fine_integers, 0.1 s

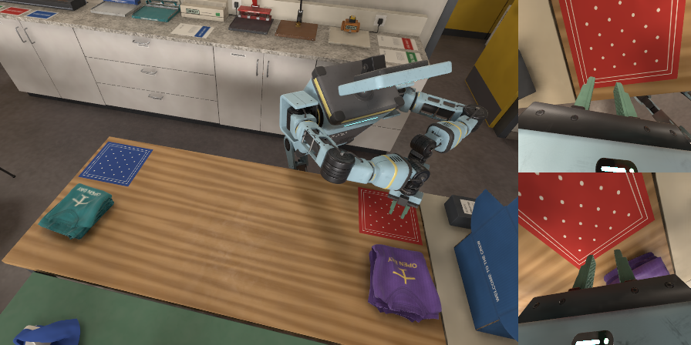R 523 -8 911, 17 -6 -98, 82 56 11, 34. L 413 137 901, 19 -9 -98, -82 -56 -11, 34. Base. Camera 900 -809 1865, -61 28 -74, 38 92 4
52254,-759,91085,13980,26089,464,3412,41342,13706,90089,-27428,14734,-3379,3449,0,0,0

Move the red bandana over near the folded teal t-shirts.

53318,-1259,89694,12758,27239,-50,3412,40012,12986,88903,-28506,13238,-2421,3449,1,-1,0
